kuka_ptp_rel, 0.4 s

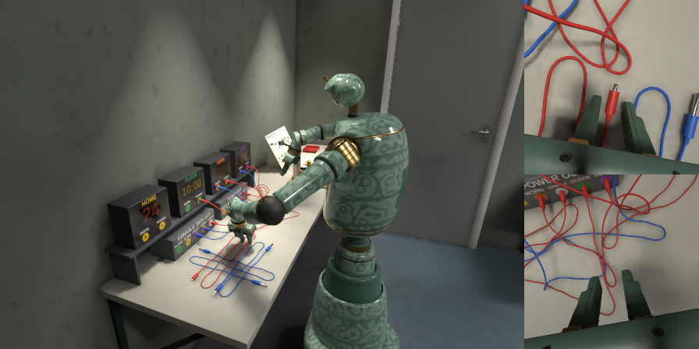R joints 78 47 -81 136 92 -115 122, 411 -167 212, 41 0 -91, 1 -100 0, 26. L joints 58 53 -80 94 103 -67 -39, 441 235 23, 0 -38 -93, -100 2 0, 26. Torso joints 350. Base. Camera -93 1262 753, 38 -86 -34, -92 -40 -2

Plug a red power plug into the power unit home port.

L: PTP_REL {A1 -0.58, A2 -0.48, A3 -0.05, A4 -0.65, A5 -0.53, A6 0.62, A7 -0.42}
